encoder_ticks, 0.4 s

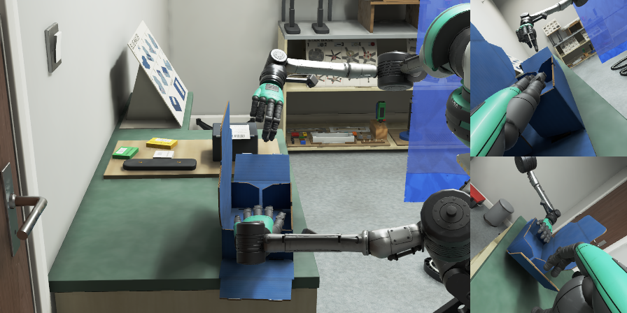R joints 36 61 -23 91 121 -74 -85, 495 -259 123, 22 38 -90, -1 92 39, 53, tips 15 13 124, 23 82 125, 6 80 125, -10 41 66, -22 39 59. L joints 51 34 -45 61 117 -80 -85, 516 126 1, -13 -46 -88, -1 89 -46, 27, tips 51 -106 73, 27 -143 97, 4 -153 102, -18 -145 98, -39 -122 87. Torso joints 231. Base. Camera 591 1396 682, -1 -94 -35, -100 1 -1
2460,2744,1782,3084,3429,1207,1085,53,15,13,124,23,82,125,6,80,125,-10,41,66,-22,39,59,2628,2433,1539,2746,3375,1139,1082,27,51,-106,73,27,-143,97,4,-153,102,-18,-145,98,-39,-122,87,231,0,0,2048

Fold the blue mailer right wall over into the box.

2408,2656,1778,3005,3441,1215,971,45,15,16,124,24,76,125,6,77,125,-10,41,66,-21,39,59,2627,2415,1534,2705,3374,1131,1060,28,49,-106,75,27,-143,97,4,-153,102,-18,-144,98,-40,-123,85,230,0,0,2048
